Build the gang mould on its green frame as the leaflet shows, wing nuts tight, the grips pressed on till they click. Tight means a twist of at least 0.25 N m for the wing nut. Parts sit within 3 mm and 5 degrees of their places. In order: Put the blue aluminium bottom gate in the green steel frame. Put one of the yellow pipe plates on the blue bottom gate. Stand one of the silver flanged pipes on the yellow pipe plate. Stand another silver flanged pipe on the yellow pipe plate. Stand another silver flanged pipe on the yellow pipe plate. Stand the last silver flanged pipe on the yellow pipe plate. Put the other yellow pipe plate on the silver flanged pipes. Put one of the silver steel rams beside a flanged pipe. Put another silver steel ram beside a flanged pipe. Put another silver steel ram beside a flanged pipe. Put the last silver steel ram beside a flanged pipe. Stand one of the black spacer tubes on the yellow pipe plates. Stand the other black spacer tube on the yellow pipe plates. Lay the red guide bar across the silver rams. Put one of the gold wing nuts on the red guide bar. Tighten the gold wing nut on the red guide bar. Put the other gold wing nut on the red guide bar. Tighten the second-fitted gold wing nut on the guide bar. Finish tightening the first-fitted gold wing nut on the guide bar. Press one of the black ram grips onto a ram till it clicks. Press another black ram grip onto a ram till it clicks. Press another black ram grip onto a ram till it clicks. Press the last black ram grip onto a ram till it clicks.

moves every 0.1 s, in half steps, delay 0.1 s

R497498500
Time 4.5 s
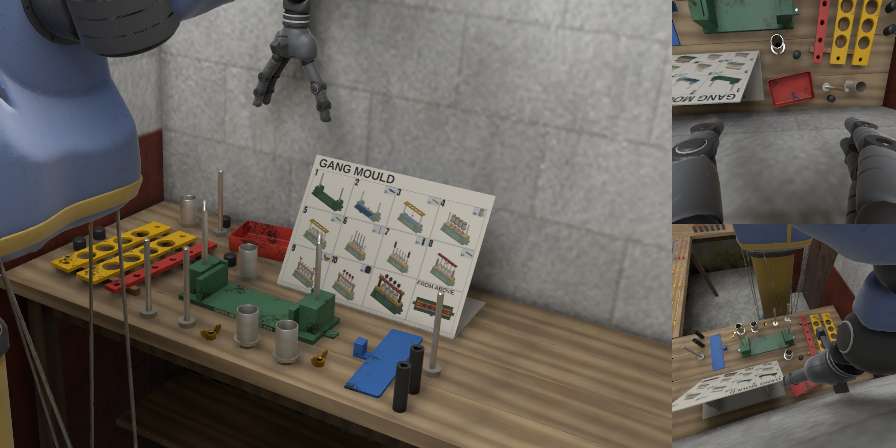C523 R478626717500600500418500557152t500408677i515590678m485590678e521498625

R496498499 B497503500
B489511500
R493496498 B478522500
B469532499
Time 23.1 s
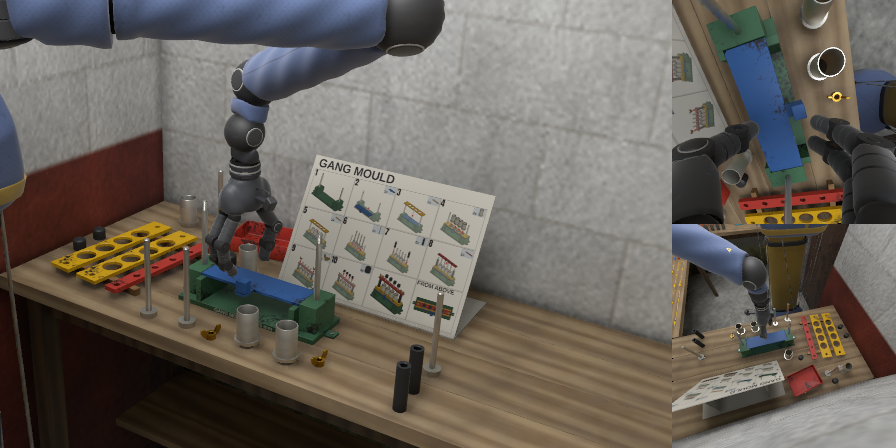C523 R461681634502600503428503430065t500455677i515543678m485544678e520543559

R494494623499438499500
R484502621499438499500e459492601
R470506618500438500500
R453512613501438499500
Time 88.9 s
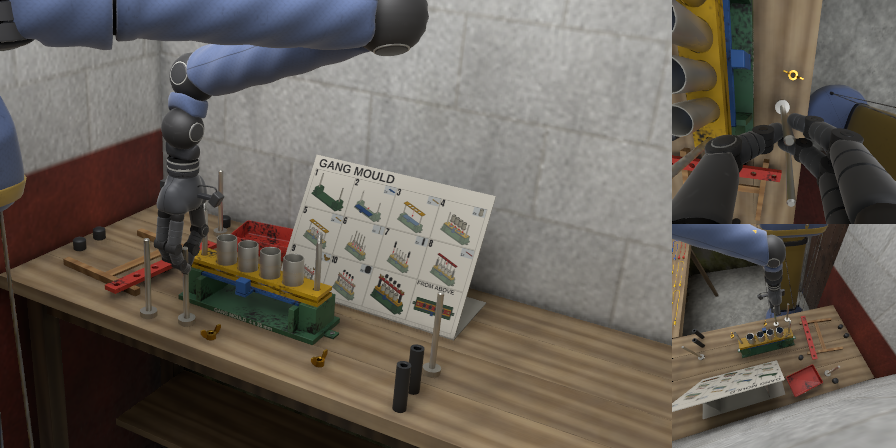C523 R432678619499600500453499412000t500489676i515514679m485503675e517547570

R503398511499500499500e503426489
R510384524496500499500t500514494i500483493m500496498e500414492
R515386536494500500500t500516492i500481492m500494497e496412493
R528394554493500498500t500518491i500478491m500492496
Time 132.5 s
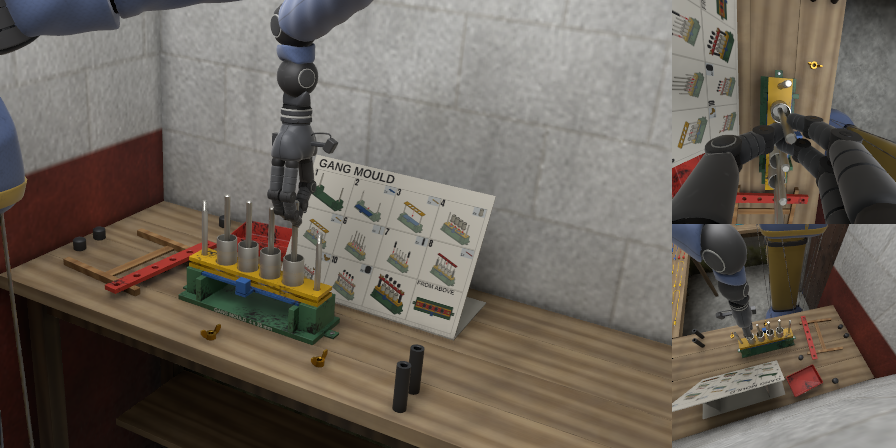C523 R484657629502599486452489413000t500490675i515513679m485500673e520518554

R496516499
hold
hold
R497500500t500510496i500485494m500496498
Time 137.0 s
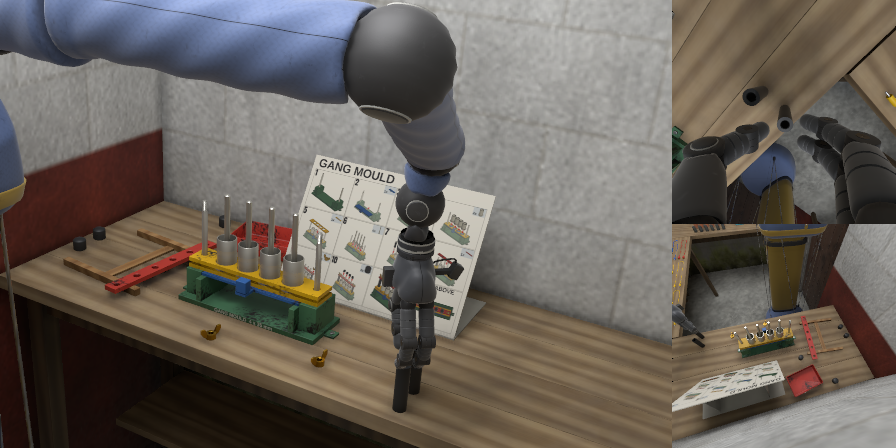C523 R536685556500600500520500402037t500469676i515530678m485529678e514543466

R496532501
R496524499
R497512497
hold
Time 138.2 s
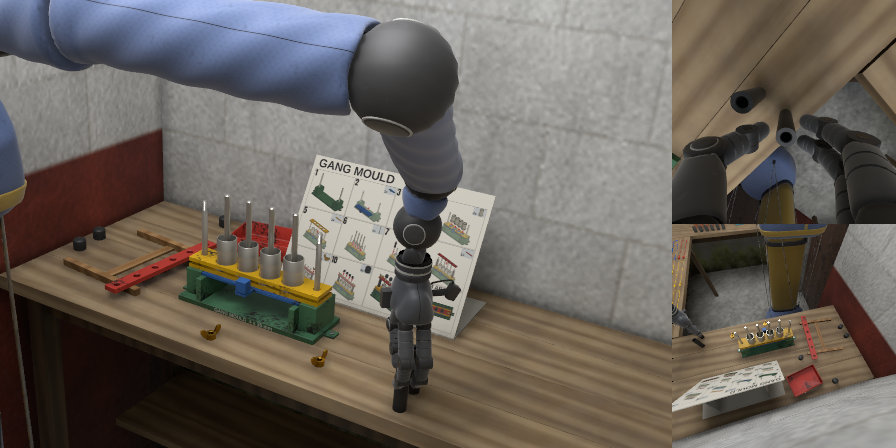C523 R536694557500600500520500402036t500470676i515529678m485529678e514547468

Rt500511500i500493500m500489500
Rt500506498i500494498m500494498
Rt500513494i500488495m500490496
R497494500t500519490i500483492m500485493
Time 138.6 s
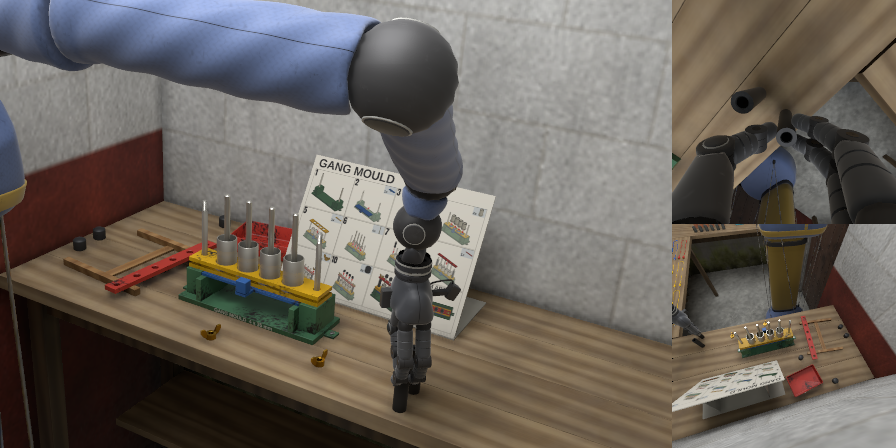C523 R536694557500600500520500402015t500480677i515519679m485518679e514547468

R494478506500502500500t500514493i500488495m500489495
R490458513500504500500t500514494i500489496m500487495
R478436532500510500500t500514494i500489496
R467422552499516501500t500516493i500488495m500486494
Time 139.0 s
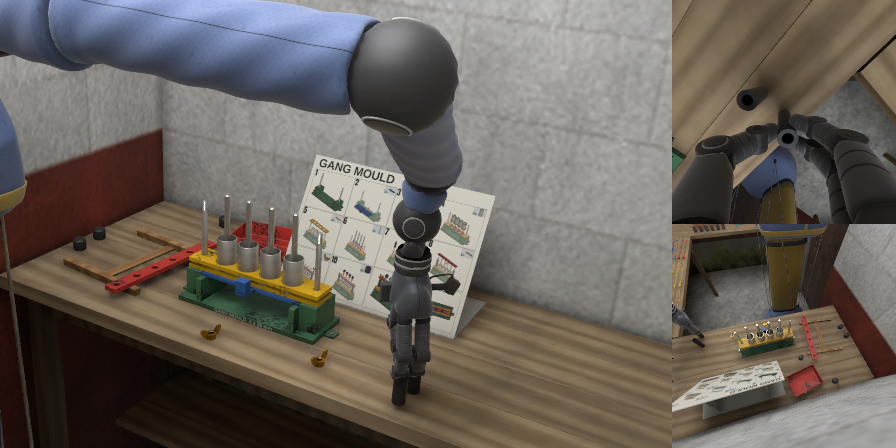C523 R535690558500600500518500402011t500483675i515516677m485517677e514547467

R457414570499522501500t500518492i500485494m500484493
R452414577497524503500t500521490i500483493m500482492
R449414580497524503500t500522490m500482492
R451418581497524500500e522474568
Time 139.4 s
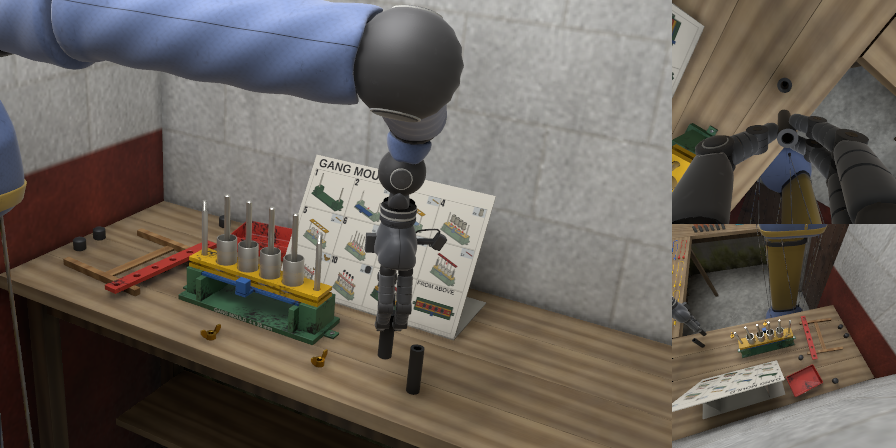C523 R528674571500600500504500400011t500483675i515516677m485517677e516544472

R451420581497526500500i500483493e522470574
R448420581497526503500
R447422583497526503500
R447424586499526501500
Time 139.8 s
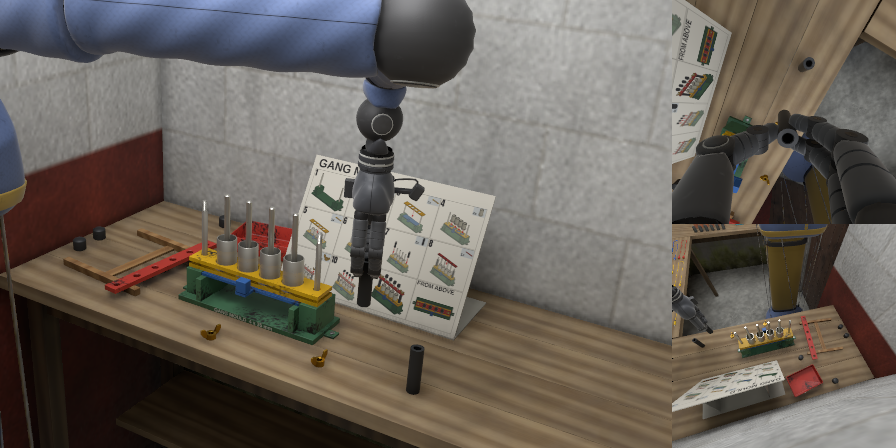C523 R518658587499600499486499401010t500483675i515516677m485517677e521538486

R447426588497526500500
R447430588497526500500e513460594
R445436590499526501500e506440603
R445446584499526501500e499420599
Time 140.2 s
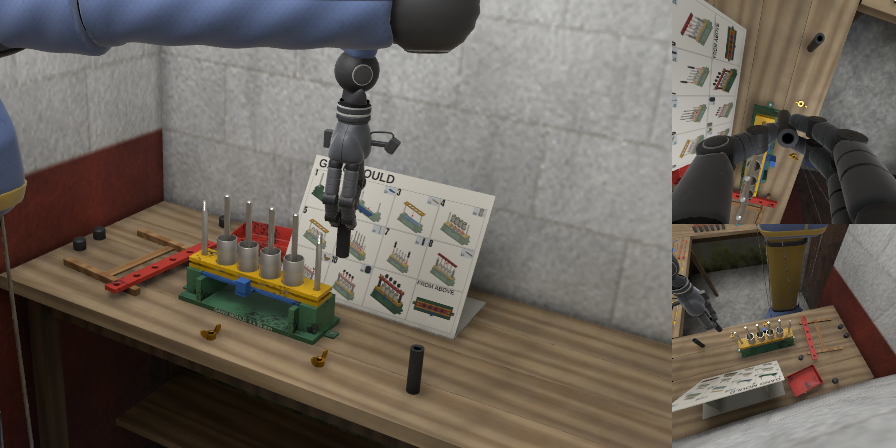C523 R507643606499600497467497405010t500483675i515516677m485517677e524531505

R455468566499522501500e493428585
R470486546499514501500e492446561
R483504522499508501500
R494508508
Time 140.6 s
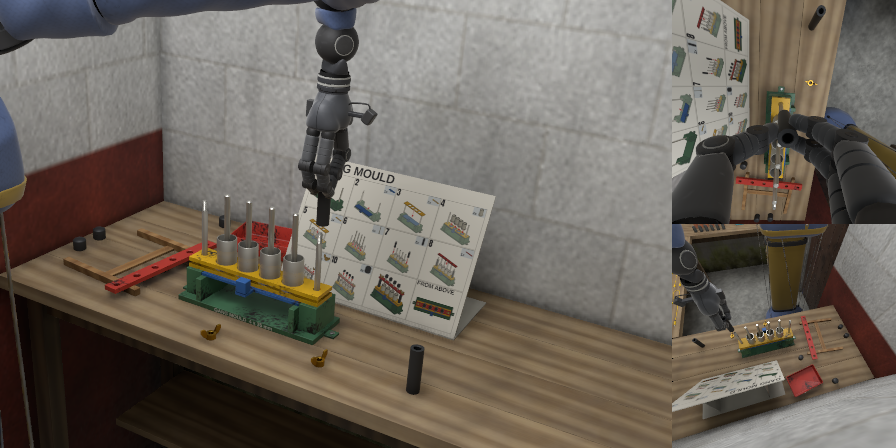C523 R499636620498600496453496412010t500483675i515516677m485517677e523516523

R497508500
hold
hold
hold
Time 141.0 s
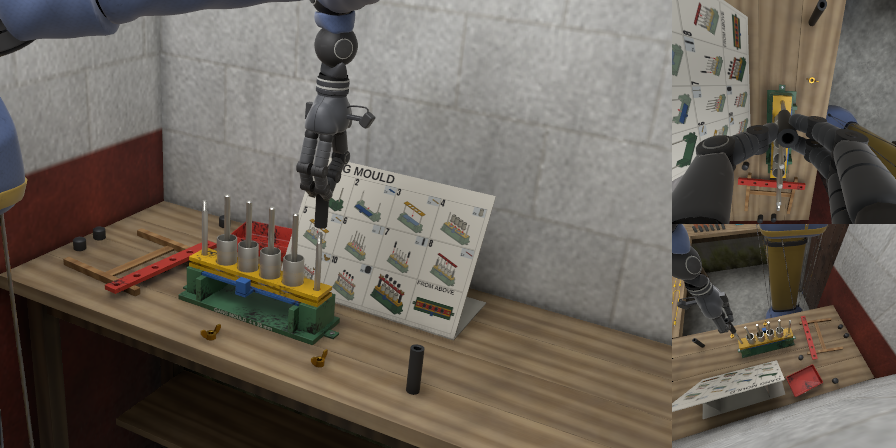C523 R498638621498600496452495412010t500483675i515516677m485517677e523516525

R494496500
hold
R496496499
hold
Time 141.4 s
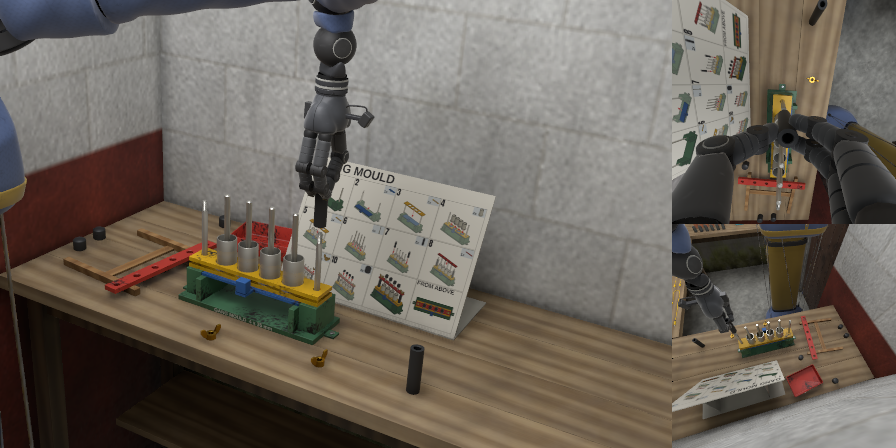C523 R498638621498600496452495412010t500483675i515516677m485517677e523516525

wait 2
R494506500500500497500
R494516500499500496500
R496524499499500496500
R497524500
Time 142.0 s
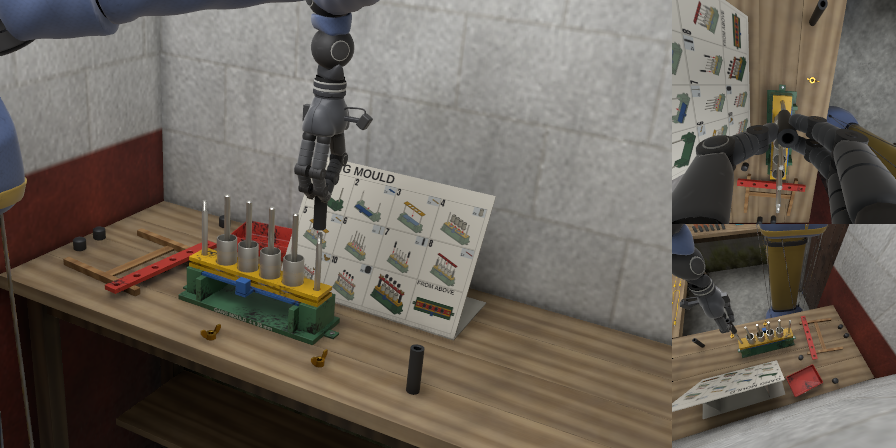C523 R498640621499600496452496412010t500483675i515516677m485517677e523517527

R497516500
hold
hold
R496494499
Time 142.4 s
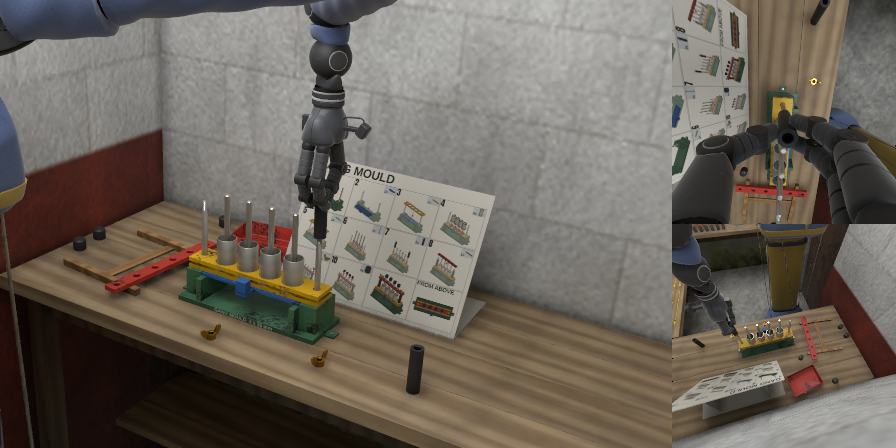C523 R498644621500600495452496412010t500483675i515516677m485517677e523519528

hold
hold
R497512500
R497530500
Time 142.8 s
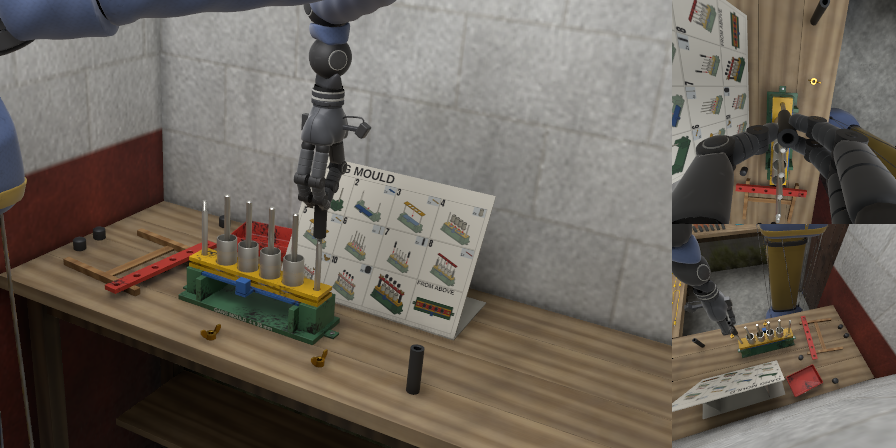C523 R498643621500600495452496412010t500483675i515516677m485517677e523519528

R499544499e503522511
R497552497e503522511
R497560500500500500500
R497564497
